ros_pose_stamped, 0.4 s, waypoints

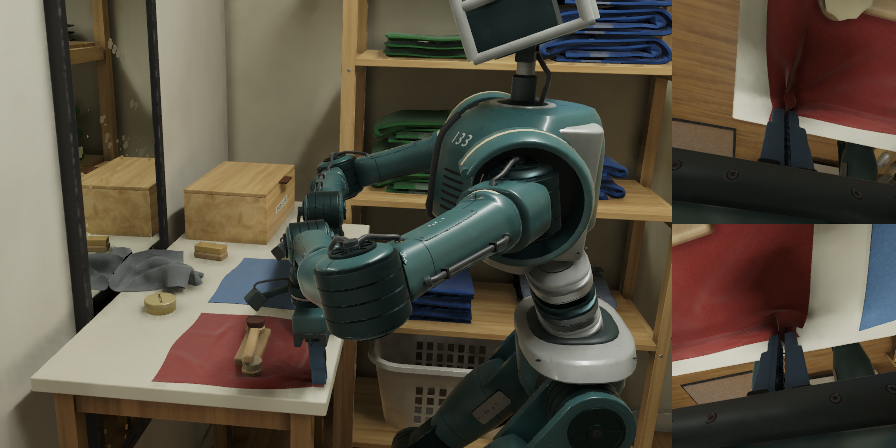R 318 27 14, -7 0 -100, 1 -100 0, 5. L 314 196 14, -9 0 -100, 1 -100 0, 2. Base. Camera 191 1116 542, 11 -95 -30, -99 -12 2
right_pose: {position: {x: 0.3182, y: 0.0274, z: 0.0138}, orientation: {x: 0.999, y: 0.007, z: -0.036, w: 0.002}}
right_gripper: {position: 0.0045}
left_pose: {position: {x: 0.3145, y: 0.1960, z: 0.0139}, orientation: {x: -0.999, y: -0.006, z: 0.044, w: 0.000}}
left_gripper: {position: 0.0024}
base: {forward: 0.0000, left: 0.0000, turn_left: 0.000}

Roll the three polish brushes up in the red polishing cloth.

right_pose: {position: {x: 0.3186, y: 0.0305, z: 0.0108}, orientation: {x: 0.999, y: 0.007, z: -0.037, w: 0.006}}
right_gripper: {position: 0.0018}
left_pose: {position: {x: 0.3144, y: 0.1933, z: 0.0109}, orientation: {x: -0.999, y: -0.002, z: 0.048, w: 0.001}}
left_gripper: {position: 0.0000}
base: {forward: -0.0001, left: 0.0000, turn_left: 0.000}
